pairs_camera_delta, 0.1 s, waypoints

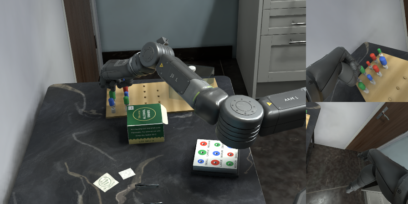R 280 -383 1591, 6 84 54, -88 -21 42, 96, tips 15 -12 123, 21 106 124, 4 106 125, -13 107 122, -28 104 102. L -120 -40 1403, -22 68 69, 89 43 -13, 0, tips 22 -44 80, 18 -46 124, 6 -44 75, -10 -40 66, -22 -39 60. Camera 796, -5 -84 -55

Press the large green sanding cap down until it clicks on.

R: position x=+1 y=-1 z=-2 rotation rx=+0.1 ry=-0.1 rz=+0.2 | L: position x=+0 y=-1 z=-25 rotation rx=-0.3 ry=+0.2 rz=-0.4 thumb thumb_x=+1 thumb_y=-1 thumb_z=+0 index index_x=-1 index_y=-1 index_z=+0 middle middle_x=+0 middle_y=+0 middle_z=+0 ring ring_x=+0 ring_y=+1 ring_z=+1 little little_x=+0 little_y=+0 little_z=+1
